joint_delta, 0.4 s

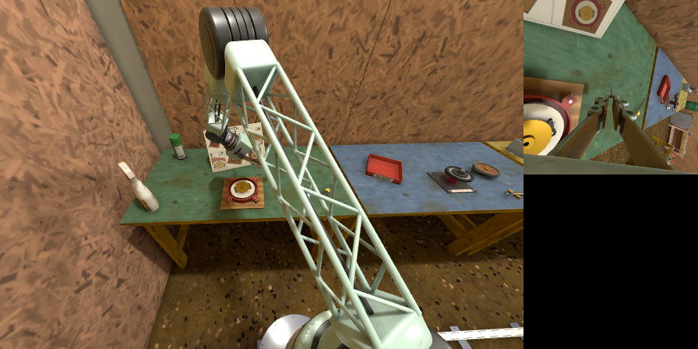R joints -26 54 91 -48 61 56, 836 151 132, 11 -67 -73, 2 -74 68, 10. Torso joints 220. Camera 62 206 794, 72 -4 -69, -5 -100 0

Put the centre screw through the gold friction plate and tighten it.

R410531552360573274490
